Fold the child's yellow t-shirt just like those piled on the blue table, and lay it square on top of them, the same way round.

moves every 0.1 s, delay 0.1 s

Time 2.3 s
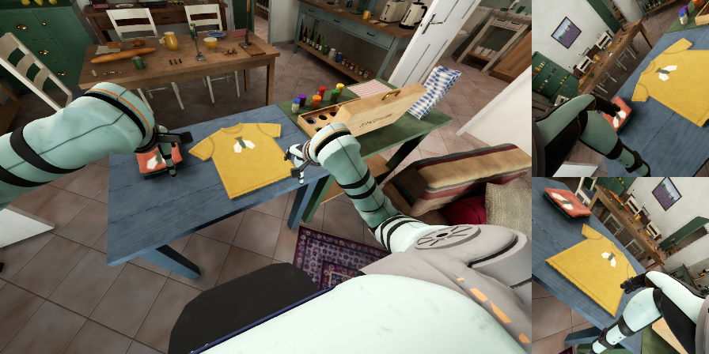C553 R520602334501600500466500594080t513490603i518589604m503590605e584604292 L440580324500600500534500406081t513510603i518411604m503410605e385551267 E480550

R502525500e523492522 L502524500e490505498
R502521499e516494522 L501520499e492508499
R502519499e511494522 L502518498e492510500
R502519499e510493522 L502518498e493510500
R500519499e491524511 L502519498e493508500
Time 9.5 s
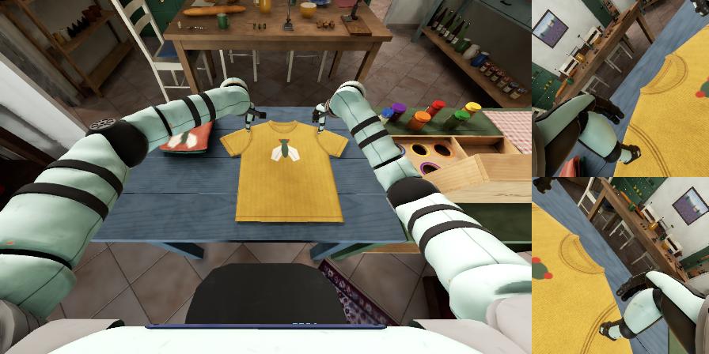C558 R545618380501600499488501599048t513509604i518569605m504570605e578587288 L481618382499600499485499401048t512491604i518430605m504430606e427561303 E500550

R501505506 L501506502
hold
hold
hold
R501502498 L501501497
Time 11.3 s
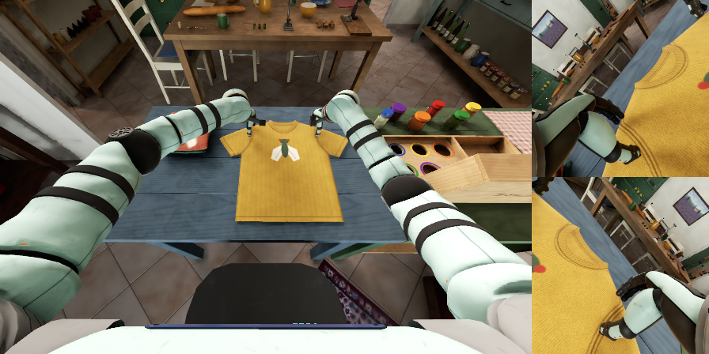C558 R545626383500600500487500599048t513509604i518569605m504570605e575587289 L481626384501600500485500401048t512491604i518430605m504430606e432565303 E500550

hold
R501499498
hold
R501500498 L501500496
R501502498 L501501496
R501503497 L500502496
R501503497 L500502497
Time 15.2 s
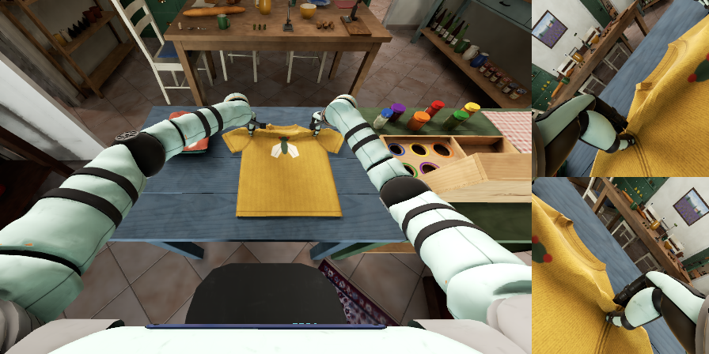C558 R545629384500600500487500599005t513526605i518543606m504544605e574588289 L482629384501600500485500401005t512473605i518457606m504455605e434567303 E500550

Rt500502499m500495500 Lt500494500
Rm500495500 Lt500499500i500504499m500505500
Rt501509498i499496499m500498499 Lt501490497i499505498m500503498
Rt502524492i498487494m500495496 Lt503475490i498514493m500508495
Rt504536482i497479488m501491493 Lt505463481i497522488m501512493
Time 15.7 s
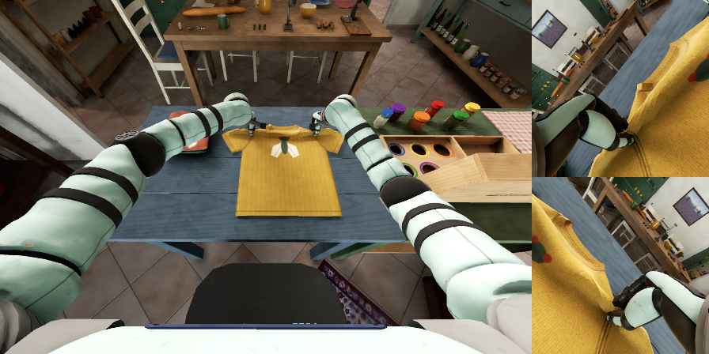C558 R545629384500600500487500599001t513527605i518540605m503541605e574588289 L482629384501600500484500401001t513473605i518459605m503459606e434567303 E500550

Rt506539478i497476485m501488492 Lt506460477i497525485m502513492
Rm502488493
hold
R502504498
Rt505538478i497475485 Lt506460477
Rm502487493 Lm502513492
R502503499 Li497525485
Ri496475484 L500503498
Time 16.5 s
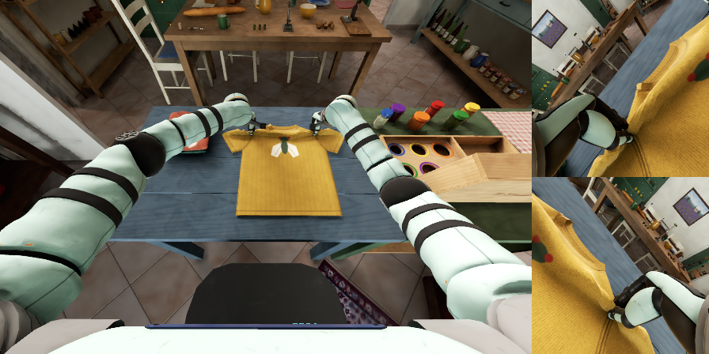C558 R545629384500600500487500599000t513529604i518541605m503541605e574588290 L482629384501600500485500401000t513471605i518459605m503460605e434567303 E500550

hold
R502504498
Rm502487492
R501503498
hold
Rt505539478
hold
hold
R502504498
hold
R501503498
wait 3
R501497498500500500500 L500497498501500501500
R501490499501500500500 L499491498
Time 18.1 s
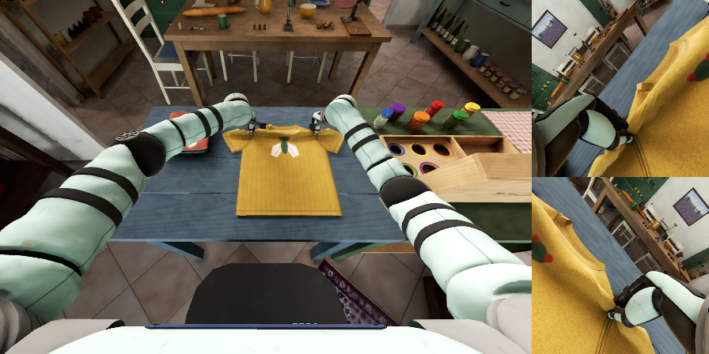C558 R545629384500600500487500599000t513530605i518541605m503541605e574588289 L482629384500600500485500401000t513471605i518459605m503460605e433567303 E500550

R501483499502500500500 L499484499502500500500
R500479497503500500500 L499478498503500500500
R500476497503500501500 L499475497503500500500
R500475498503500501500 L500475497503500501500
R499475499503501500500 L499475499504499501500
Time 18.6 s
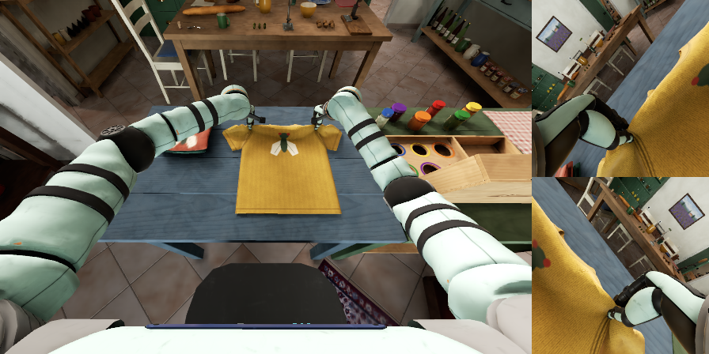C558 R545618383500600505487495599000t513530605i518541605m503541605e577587288 L481619385500600505485505401000t513470605i518459605m503460605e428563303 E500550

R499476500504501500500 L499476499504499500500
R499476500504500500500 L498476499504500500500
R499476499504501500500 L498475499504500500500
R498477499505501501500 L498476499504499500500e497490501
R499478499505501501500 L499479499504498500500e498491501
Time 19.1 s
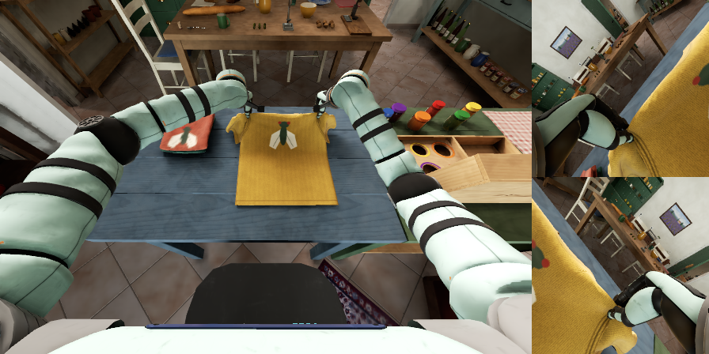C558 R544606384500599511489489599000t513530605i518541605m503541605e577585289 L480607385500599512486512402000t513470605i518459605m503460605e424559303 E500550

R499481499504501500500 L499481499504499500500
R499484500503501500500 L499484499504499500500
R499486500503501500500 L498485499503499500500
R499489499503501500500 L499488498502499500500
R500493498 L500493498
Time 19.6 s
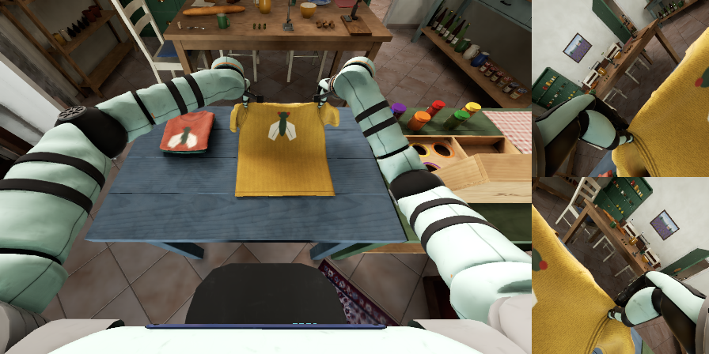C558 R542596385501598519491481598000t513531605i518541605m503541605e578583290 L478596386500598520488520403000t513470605i518459605m503460605e421554304 E500550

L501497498501500500500
hold
hold
hold
hold
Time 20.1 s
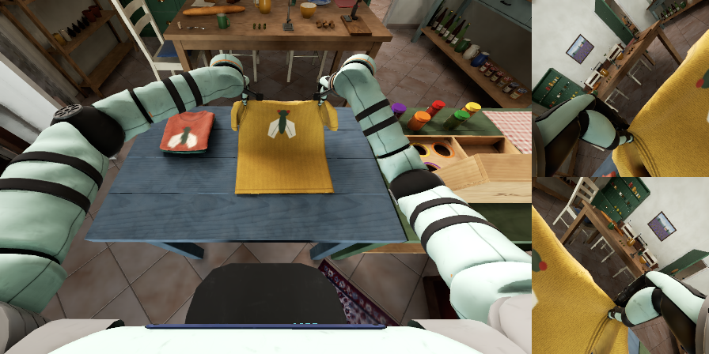C558 R542595385501598520491480598000t513531605i518541605m503541605e578583290 L478595387500598521488521403000t513470605i518459605m503460605e420554304 E500550

L501500497
hold
hold
hold
hold
hold
L501499497
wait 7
R500493499502500501500 L500492498501500500500
R499486500503500501500 L499485499503500500500
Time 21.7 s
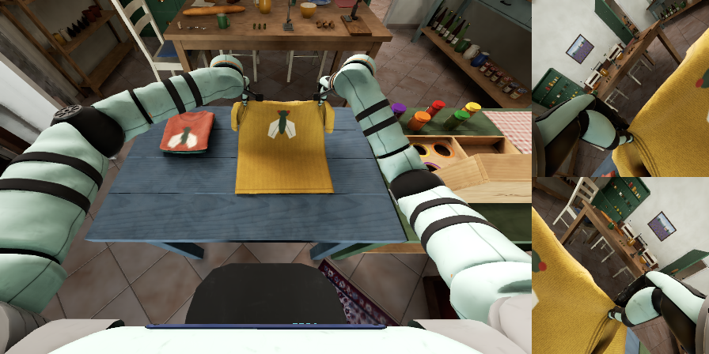C558 R542595385501598521491480597000t512531605i518541605m503541605e578583290 L478595386500598521488521403000t513470605i518459605m503460605e420554303 E500550

R499482499504501500500 L498482499503499500500
R498480499504501500500 L498480499504499500500
R498477500505501501500 L498477500505499499500
R497475501505501501500 L498474500505499499500
R497473502505501500500 L497472501505499500500
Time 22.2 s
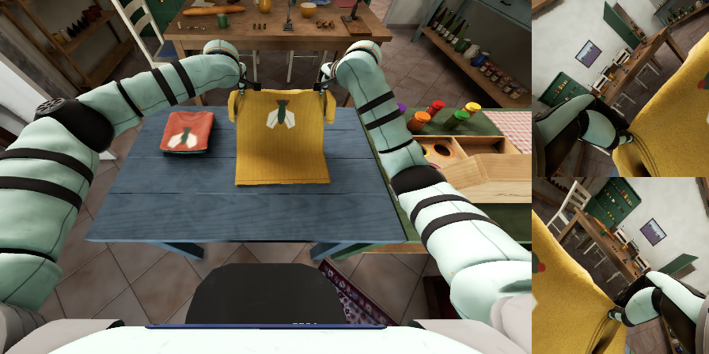C558 R540583387500596529493471595000t512531605i518541605m503541605e577580292 L476582388501595530491530405000t513470605i518459605m503460605e417549303 E500550

R497471501506501500500 L497471501505499500500e498488500
R497470501506501501500 L497469501505499499500
R497468502506502501500 L498468501506498499500
R498468502507502501500 L497468501506498500500
R498467502507501501500 L497467502506499500500
